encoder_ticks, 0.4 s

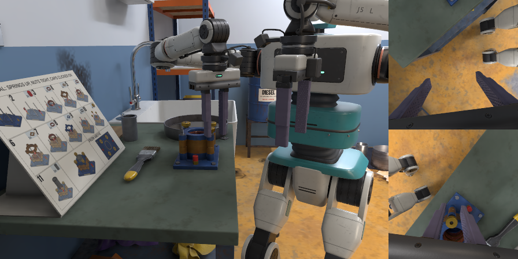R joints 98 42 -81 112 -78 101 12, 400 -158 105, -1 0 -100, 87 -49 0, 34. L joints 106 22 -86 92 106 -99 -18, 443 66 144, 0 0 -100, -100 1 0, 106. Torso joints 301. Base. Camera 1064 267 331, -77 -58 -27, -59 80 -2
3166,2521,1123,3323,1155,3195,2181,34,3256,2302,1068,3099,3249,920,1838,106,301,0,0,2048

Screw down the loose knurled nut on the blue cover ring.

3166,2517,1123,3320,1154,3194,2182,0,3256,2302,1069,3099,3249,920,1838,106,301,0,0,2048
